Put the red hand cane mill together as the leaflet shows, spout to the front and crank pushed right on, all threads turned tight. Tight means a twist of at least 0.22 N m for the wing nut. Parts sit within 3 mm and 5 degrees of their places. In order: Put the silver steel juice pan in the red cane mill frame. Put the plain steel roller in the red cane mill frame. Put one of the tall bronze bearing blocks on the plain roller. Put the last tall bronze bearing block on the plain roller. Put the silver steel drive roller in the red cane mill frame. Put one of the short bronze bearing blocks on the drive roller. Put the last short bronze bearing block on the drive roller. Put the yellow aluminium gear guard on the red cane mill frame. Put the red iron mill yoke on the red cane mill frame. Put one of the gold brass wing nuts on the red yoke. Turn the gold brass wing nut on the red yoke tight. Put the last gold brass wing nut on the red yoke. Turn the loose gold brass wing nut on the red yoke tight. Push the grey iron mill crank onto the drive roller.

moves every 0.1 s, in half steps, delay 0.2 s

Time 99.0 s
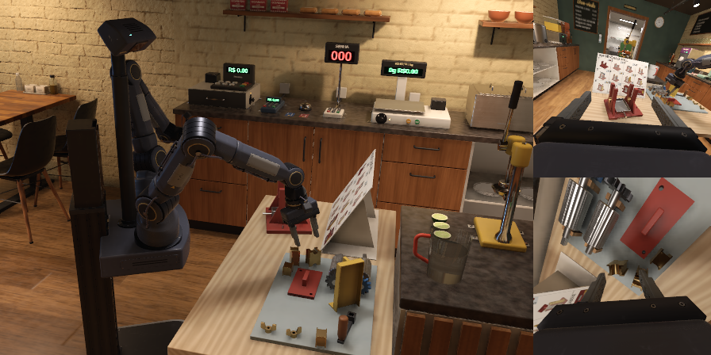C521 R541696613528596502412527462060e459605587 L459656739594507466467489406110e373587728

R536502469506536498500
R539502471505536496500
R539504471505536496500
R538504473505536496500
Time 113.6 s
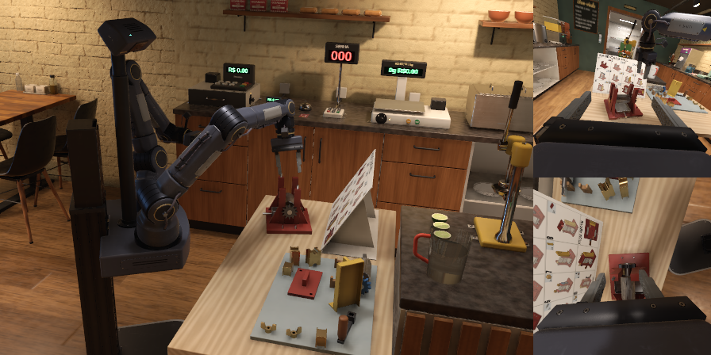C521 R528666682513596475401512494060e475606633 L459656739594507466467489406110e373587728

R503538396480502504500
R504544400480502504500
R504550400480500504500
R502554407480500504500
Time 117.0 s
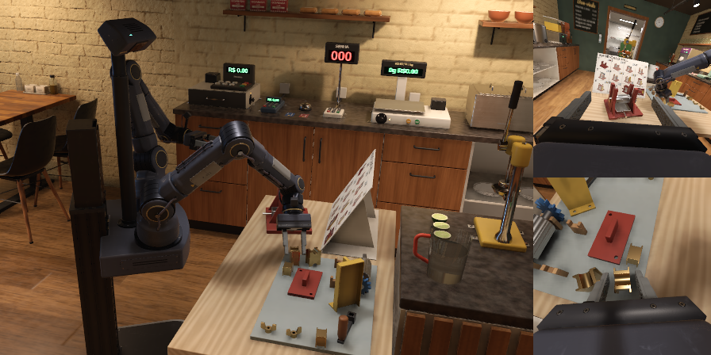C521 R531710616506577436400500491046e483614615 L459656739594507466467489406110e373587728

R498498501499500498460
hold
R500498500500500500464
hold
hold
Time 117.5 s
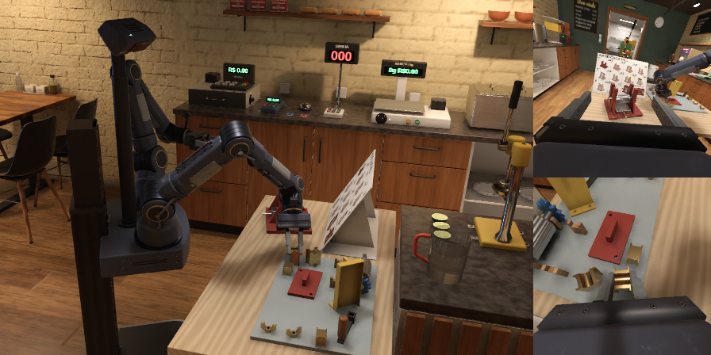C521 R531710616506576436400500491027e482614616 L459656739594507466467489406110e373587728

hold
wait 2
R497480505500496500500
R497460511500490500500
R495450525502480499500
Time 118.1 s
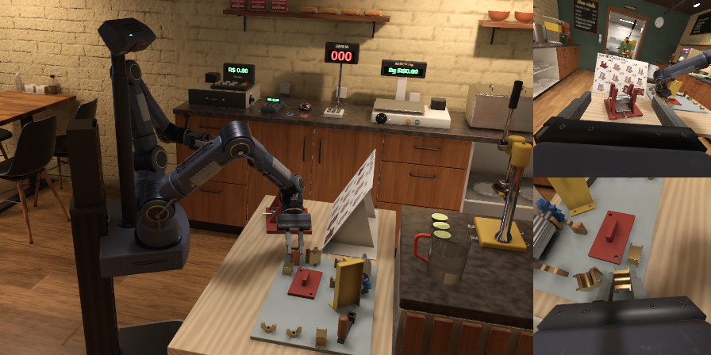C521 R531710616506576436400500491027e483614616 L459656739594507466467489406110e373587728

R496446539500472500500
R494446548497466499500
R492448555499462498500
R491450557500462500500
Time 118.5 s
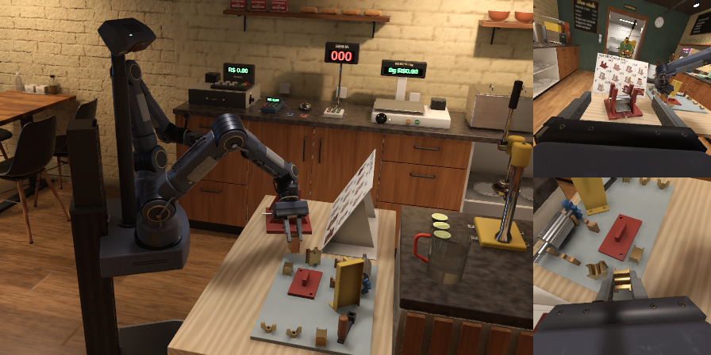C521 R531700622516577438403500474027e477609615 L459656739594507466467489406110e373587728

R492452559500462500500
R490452562500462500500e475482495
R490454562500462500500
R490458562500462500500
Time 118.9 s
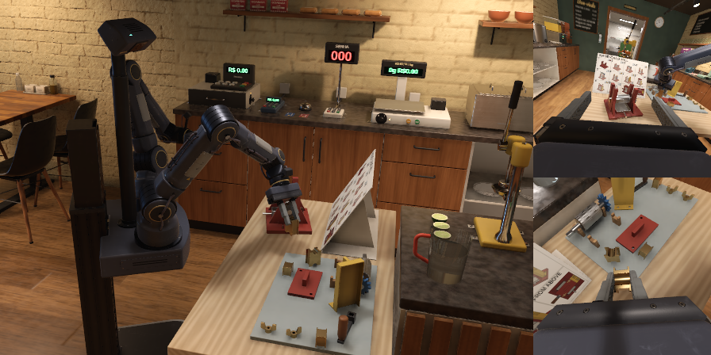C521 R529690635534577445415500448027e470602616 L459656739594507466467489406110e373587728

R489460564500462500500
R488460567500462500500
R488462569500462500500
R488462569500462500500
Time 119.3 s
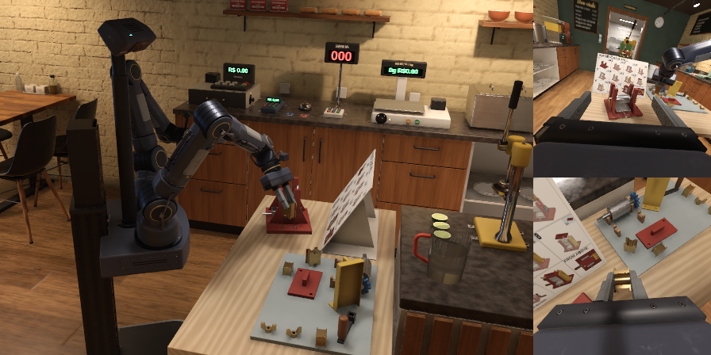C521 R528681649548577457433500426027e465599615 L459656739594507466467489406110e373587728

R489464571500460500500
R489468571500462500500
R489468571499462498500
R490470573502462499500
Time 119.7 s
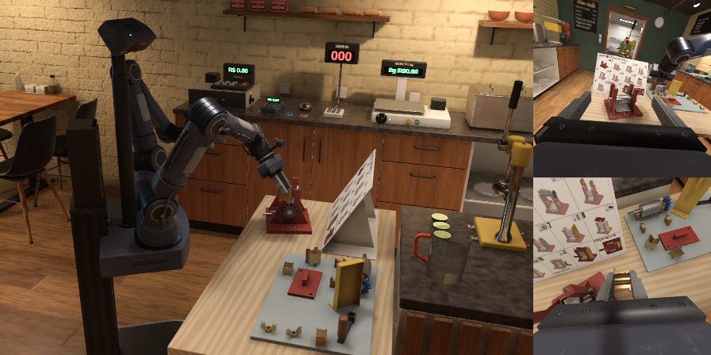C521 R525674664558577472457499410027e462597616 L459656739594507466467489406110e373587728

R492474568502466499500
R493478563502468499500
R492482555500472500500
R496486545500476500500
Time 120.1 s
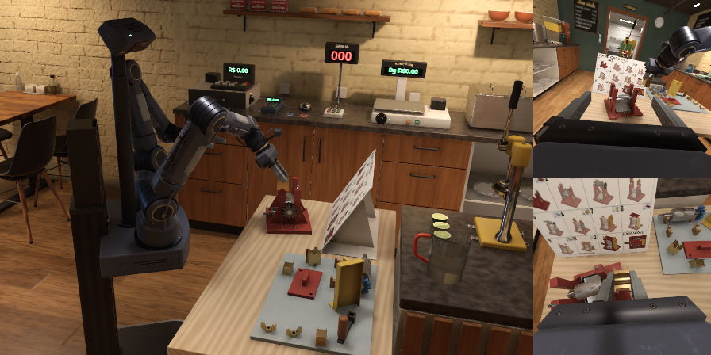C521 R524668679563577489482500402027e461596617 L459656739594507466467489406110e373587728

R497490537499482498500 L497498499
R498494526499486498500
R497494518502490499500
hold
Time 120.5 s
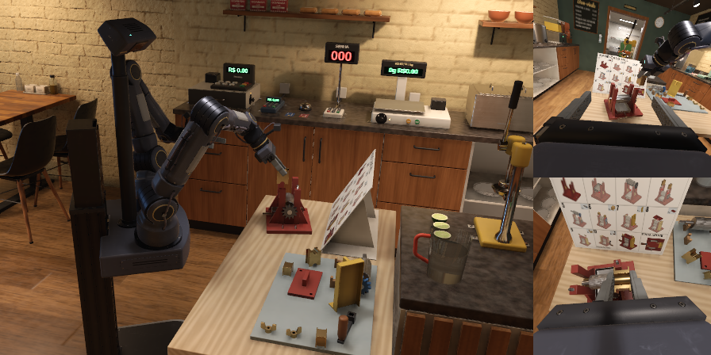C521 R524667689564577499499499400027e462597619 L459656739594507466467489406110e373587728

R498496501
hold
hold
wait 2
R497496497
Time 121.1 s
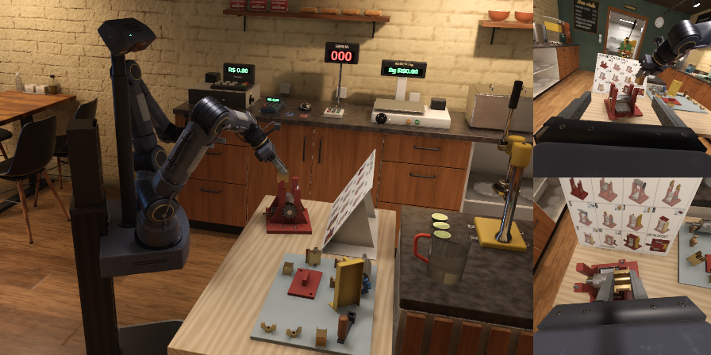C521 R524666691564577501502500400027e463597619 L459656739594507466467489406110e373587728

hold
hold
R497498499
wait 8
R516504499
R535512499499500498500
